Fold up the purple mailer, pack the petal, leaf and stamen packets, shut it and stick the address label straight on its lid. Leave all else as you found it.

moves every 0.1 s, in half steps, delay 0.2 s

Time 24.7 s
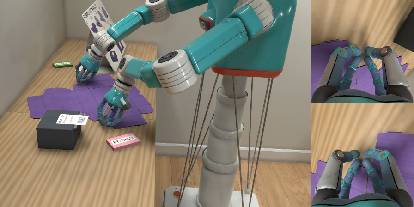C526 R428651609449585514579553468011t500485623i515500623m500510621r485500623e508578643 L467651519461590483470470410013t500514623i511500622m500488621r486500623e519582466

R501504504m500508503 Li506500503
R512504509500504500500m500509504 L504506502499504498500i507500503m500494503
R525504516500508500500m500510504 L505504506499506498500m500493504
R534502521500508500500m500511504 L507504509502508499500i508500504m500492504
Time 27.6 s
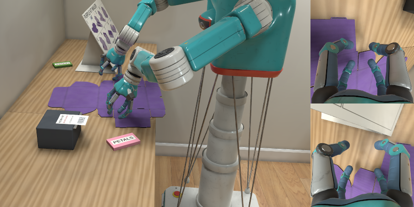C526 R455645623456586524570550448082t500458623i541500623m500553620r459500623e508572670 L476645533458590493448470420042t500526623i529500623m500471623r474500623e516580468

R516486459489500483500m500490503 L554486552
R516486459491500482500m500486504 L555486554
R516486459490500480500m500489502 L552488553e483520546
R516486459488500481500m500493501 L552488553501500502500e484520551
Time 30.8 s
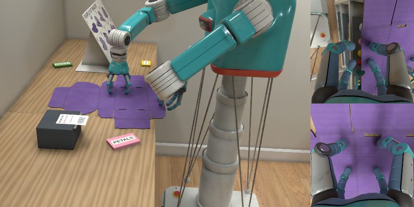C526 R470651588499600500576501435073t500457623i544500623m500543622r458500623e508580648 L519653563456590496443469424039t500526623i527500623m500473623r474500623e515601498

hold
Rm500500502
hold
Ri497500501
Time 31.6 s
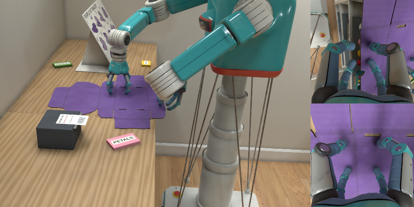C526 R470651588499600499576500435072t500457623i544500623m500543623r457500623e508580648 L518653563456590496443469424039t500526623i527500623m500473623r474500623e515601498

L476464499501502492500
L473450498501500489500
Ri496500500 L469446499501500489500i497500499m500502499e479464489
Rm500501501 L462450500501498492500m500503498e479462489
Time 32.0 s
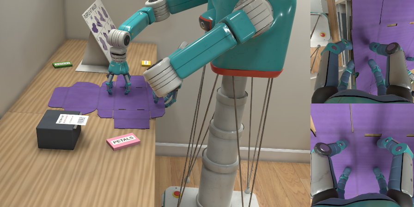C526 R470651588499600499576500435072t500457623i544500623m500542623r456500623e508580648 L514647562461592497440472425042t500526623i529500624m500471624r474500623e512596495

L456458499501498492500i495500498m500504498e483464485
Ri495500500r500500501 L449468497503500490500
Rr500500501 L443478496503500490500m500505499
L442488497500500490500i495500499
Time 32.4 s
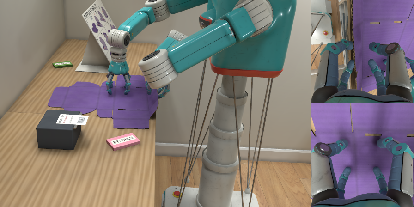C526 R470651588499600499576500435072t500457623i544500623m500542623r456500623e508580648 L505639562468595498438477424041t500526623i528500623m500471623r474500623e508589492

R502516503m500502501r501500500 L441500496500500490500m500505499
Ri495500500 L442512494503498490500
L448522495503498490500m500505499
Ri494500500 L453530496499500493500
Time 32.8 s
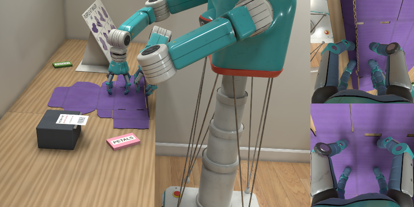C526 R470651588499600499576500435072t500457623i544500623m500542623r456500623e508580648 L494639561476597498437483424041t500526623i527500623m500472623r474500623e508586490

L462534497m500506499
L476520496
Rm500504501r501500500 L496496495
Ri497500501r502500500 L513470497
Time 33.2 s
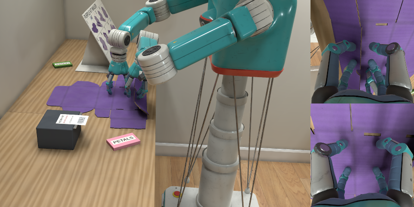C526 R470651588499600499576501435071t500457623i541500623m500541623r456500623e508580648 L489643561480598499436486425038t500526623i525500622m500475621r474500623e508586490

Ri498500501 L531448501i501500500m500503500
Rm500504501 L541442503i502500501e488478501
Ri498500501 L538452503i503500501m500501500
L527470502m500498501
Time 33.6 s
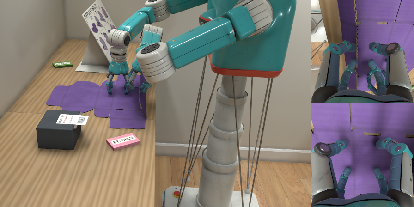C526 R470651588499600499576500435073t500457623i541500623m500543623r456500623e508580648 L495634561479598498436485424036t500526623i524500623m500477622r474500623e506583490

Rm500502502 L514486502m500497501
Ri499500501r502500500
Rm500501502
hold
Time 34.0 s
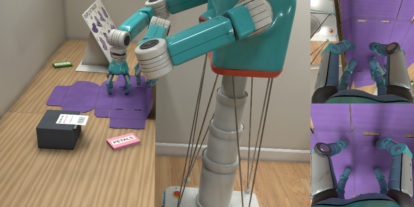C526 R470651588499600499576500435074t500457623i542500623m500544623r457500623e508580648 L498630561479598498437485424038t500526623i526500623m500475623r474500623e506582490

Ri500500501
R502512503t500504500i495500500m500497501r505500500 Lt500496500i496500500m500503500r504500500
R502490503t500512500i488500500m500488500r512500500 L504498492499500498500t500495499i493500498m500508498r507500498
R502460503t500512500r512500500 L510498484495498497500t500498500i497500500m500503500r503500500
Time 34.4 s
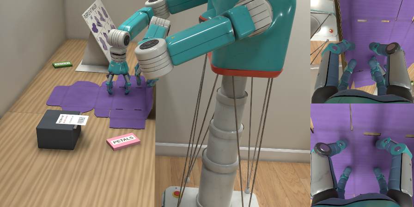C526 R470651588499600499576500435073t500458623i541500623m500544623r459500623e508580648 L498630561479598498436485424038t500526623i526500623m500474623r474500623e506582490

R502418503t500512500i488500500m500488499r512500500 L517496476490498497500t500495498i492500497m500508497r508500497
R511398507502500503500t500511500i489500500m500487500r511500500 L524496469486498498500t500490496i485500494m500515494r515500494
R537414527511500507500t500505500i495500500m500489500r505500500 L528496461483496495500t500500501i502500501m500498501r498500501
R567444547517502509500t500505500i495500500m500495500r505500500 L529496457481496495500r494500503e495480491
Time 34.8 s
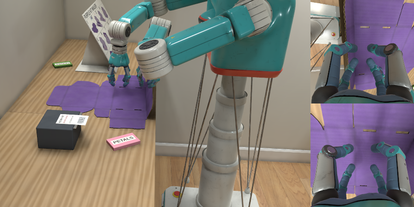C526 R471637589498600500576502435044t500473623i527500623m500530623r472500623e505573652 L501630556481598491437481425021t500519621i516500620m500484621r484500620e506581489

R584474559521502511500t500502499i497500499m500498499r502500499 L531498455481496495500e489466493
R591490564523502513500t500506498i491500497m500493497r508500497 L529496457482496496500i504500501e489462496
R593498564524502511500t500502499i497500499m500497499r502500499 L528496461483498495500t500501500e490464497
R589498562523502510500t500504499i494500498m500493498r506500498 L522496467485498497500e490466500
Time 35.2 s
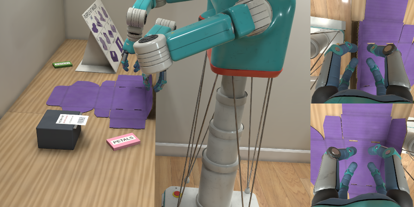C526 R488630601489598515574518436032t500478622i522500623m500523623r478500622e505567663 L508630546485596477439473426030t500522623i522500623m500478623r478500623e504575487

R574498552517502509500t500498501i503500501m500502501r498500501 L519498475489498499500e491472502
R553498535513502507500 L512498483493498498500e494478502
R529498518r497500502 L505498491
R509498505i502500501 L503498498499500498500
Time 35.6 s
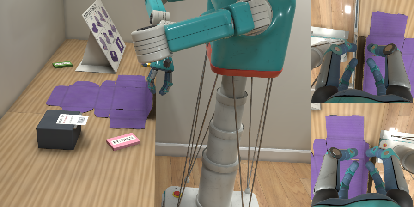C526 R503630612483594529571532438029t500479623i520500622m500521622r479500622e506567668 L511629540487594469439467428031t500522623i522500623m500478623r478500623e502569487

Rr499500501
hold
hold
hold
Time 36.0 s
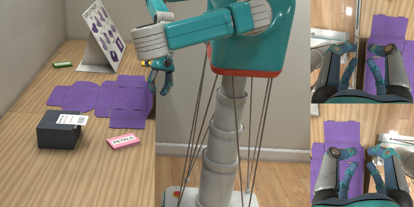C526 R504630613483594530571533438032t500478623i522500623m500523623r477500623e506567668 L512629540488594468439467428031t500522623i522500623m500478623r478500623e502569487

R502498499 L503498500
hold
R502498499
L503498500
R502498499
hold
R505508496501502504500 L499508496499502506500
R509526493500506513500 L491526489500506513500
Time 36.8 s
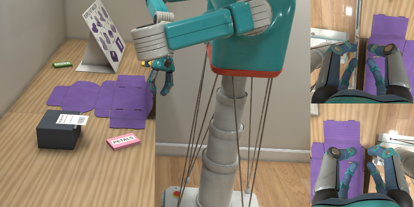C526 R504630613483594529571532438032t500478623i522500623m500523623r477500623e506567668 L512629540488594468439468428031t500522623i522500623m500478623r478500623e502569487

R507540492498508514500 L487538487500508513500
R499544493499506511500 L486544488499506511500
R492540496 L485542494
R490534497 L489536499
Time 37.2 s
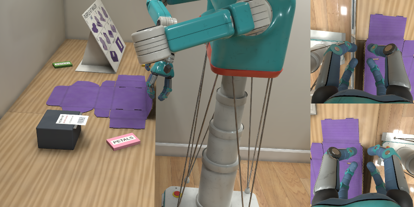C526 R505637611477593530566537435032t500478623i522500623m500523623r477500623e506573665 L509636538479593468439463430031t500522623i522500623m500478623r478500623e504572486

R494524499 L492524499
R497510500
hold
hold
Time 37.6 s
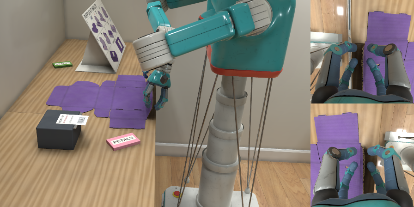C526 R503643611476592530565539435032t500478623i522500623m500523623r477500623e507576664 L507643537478592468439461431031t500522623i522500623m500478623r478500623e505575486

hold
Rt500504500i495500500m500496500r505500500 Lt500495500i496500500m500505500r505500500
hold
Rt500505500i495500500r506500500 Lt500495500i496500500m500506500r506500500
Rt500505500i495500500m500496500r506500500 Lt500495500i495500500m500506500r506500500
Rt500504500i495500500m500496501r506500500 Lt500495500i495500500m500506500r506500500
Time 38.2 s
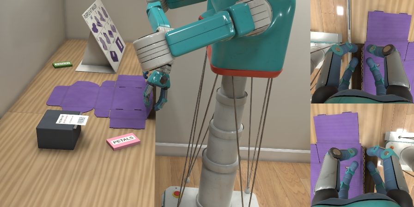C526 R503643611476592530565539435025t500481623i519500623m500520623r481500623e507576664 L507643537478592468439461431023t500518623i520500623m500481623r482500623e505575486

Rt500505500i495500500r506500500 Lt500495500i495500500m500506500r506500500
Rt500505500i494500500m500495500r506500500 Lt500495500i495500500m500506499r506500499
Rt500505500i494500499m500494499r506500499 Lt500495500i495500500m500506499r506500499
Rt500505500i494500499m500494499r506500499 Lt500495500i495500500m500506500r506500500
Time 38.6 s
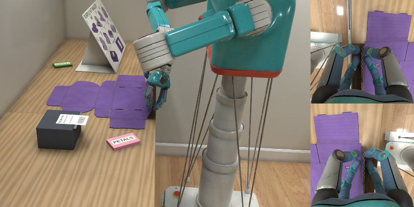C526 R503643611476592530565539435016t500487623i514500624m500516624r487500624e507576664 L507643537478592468439461431011t500512623i514500623m500488624r488500624e505575486

Rt500505500i499500499m500495500r502500499 Lt500495500i495500500m500501500r501500500
Rt500505500m500495500 Lt500496498i493500497m500507496r508500496
Rt500504498i493500497m500495498r507500497 Lt500488491i481500487m500520486r520500486
Rt500512492i479500488m500483489r520500488 Lt500480485i471500477m500530476r530500476
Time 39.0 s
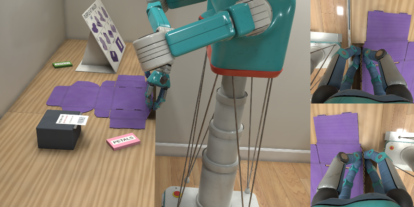C526 R503643611476592530565539435006t500491624i511500624m500511624r490500624e507576664 L507643537478592468439461431005t500508624i511500624m500490624r490500624e505575486

Rt500519485i470500478m500473478r530500478 Lt500479484i471500476m500531475r531500474
Rt500521483i469500475m500471476r531500474 Li472500478m500529476
Rt500520485i470500476 Li473500478
Rm500473478
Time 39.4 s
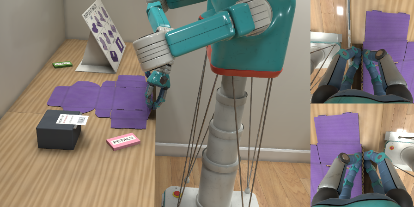C526 R503644611476592530565539435001t500493622i508500622m500508622r493500623e507576664 L507643537478592468439461431000t500507622i508500622m500493622r492500623e505575486

Rr530500475
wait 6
R494494499505482496500 L494496502495520497500
R486492498509460493500 L484494502491540492500
R478492494513442487500 L477492506489560489500
R473490491513428485500e488456491 L473490508488574484500e486456508
